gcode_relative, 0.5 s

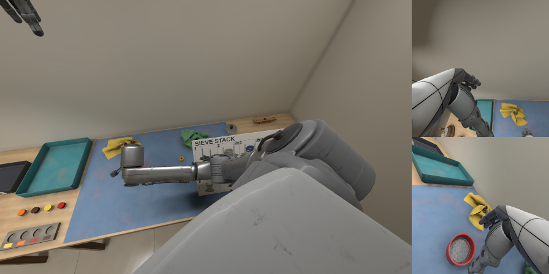R 608 -54 108, 0 -1 -100, 100 -7 0, 90, tips 10 -2 134, 25 104 135, 6 104 135, -11 105 131. L 692 -60 670, 0 0 -100, -100 0 0, 104, tips 9 10 133, 25 -112 135, 6 -113 135, -11 -113 131. Base. Head -43 52. Camera 112 -52 783, 45 -43 -79, -69 -73 0

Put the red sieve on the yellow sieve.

T1 G91 G1 X-1.1 Y10.6 Z-37.8 A0.0 B0.2 C1.1 S90.5
T2 G91 G1 X0.0 Y-0.1 Z0.0
